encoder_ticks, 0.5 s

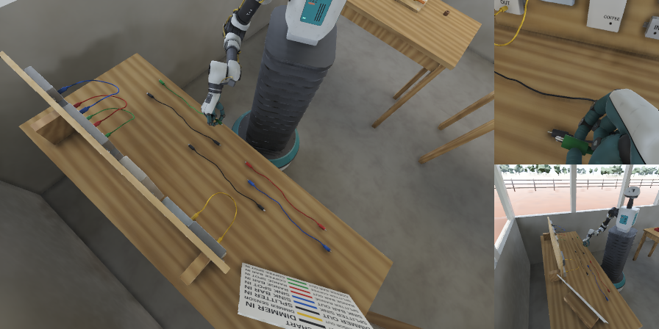R joints -16 24 120 15 -55 56, 410 -287 83, 27 43 -86, 85 -52 1, 2, tips 18 34 106, 18 58 108, 7 45 63, -10 42 56, -22 42 51. Torso joints 427. Base. Camera 973 -148 1009, -39 3 -92, -19 98 11
1861,2324,3419,2218,1420,2684,2,18,34,106,18,58,108,7,45,63,-10,42,56,-22,42,51,427,0,0,2048

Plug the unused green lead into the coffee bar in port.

1948,2452,3492,2234,1319,2930,0,18,37,105,19,53,106,7,45,63,-11,43,56,-21,41,52,427,0,0,2048
